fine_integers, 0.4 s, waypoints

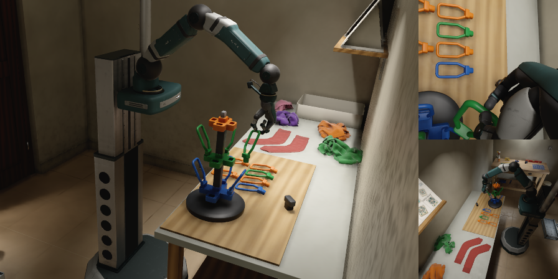R 594 -97 1164, -36 -45 -82, 58 58 -57, 0, tips 18 35 107, 19 55 108, 7 45 63. Base. Camera 906 -1514 1727, -31 87 -39, 93 36 7
59383,-9747,116436,-10643,-26343,8585,0,1773,3541,10652,1862,5472,10848,667,4473,6286,0,0,0

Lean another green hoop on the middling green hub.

61523,-14696,119835,-16525,-21223,6965,44,1771,4220,10280,1972,4847,10466,664,4476,6277,-14,0,-6
